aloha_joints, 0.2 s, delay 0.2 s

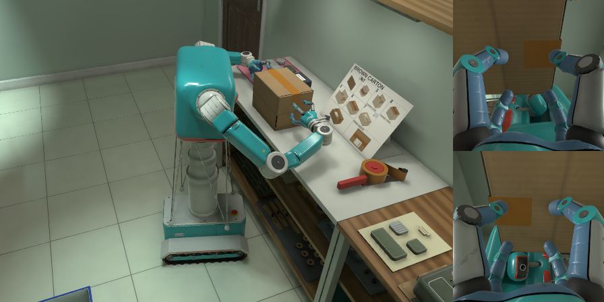R joints 46 37 -35 83 -38 72 -37, 451 -69 137, -31 95 4, -68 -19 -71, 67, tips 0 -40 123, 40 0 123, 0 40 123, -40 0 123. L joints -14 62 7 121 -27 53 -43, 339 284 139, 30 -95 4, 66 24 71, 66, tips 0 40 123, 40 0 123, 0 -39 123, -39 0 123. Torso joints 350. Base. Camera -42 -1612 1112, 8 78 -61, 100 -9 2
[-0.249, 1.086, 0.125, 2.108, -0.478, 0.918, -0.750, 0.52, 0.000, 0.040, 0.123, 0.040, 0.000, 0.123, 0.000, -0.039, 0.123, -0.039, 0.000, 0.123, 0.800, 0.642, -0.606, 1.449, -0.657, 1.250, -0.640, 0.53, 0.000, -0.040, 0.123, 0.040, 0.000, 0.123, 0.000, 0.040, 0.123, -0.040, 0.000, 0.123, 0.350, 0.000, 0.000, 0.000]

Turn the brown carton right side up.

[-0.211, 1.086, 0.084, 2.122, -0.497, 0.878, -0.737, 0.53, 0.000, 0.041, 0.123, 0.040, 0.000, 0.123, 0.000, -0.039, 0.123, -0.040, 0.000, 0.123, 0.805, 0.628, -0.618, 1.460, -0.668, 1.225, -0.630, 0.53, 0.000, -0.040, 0.123, 0.040, 0.000, 0.123, 0.000, 0.040, 0.124, -0.040, 0.000, 0.123, 0.350, 0.000, 0.000, 0.000]
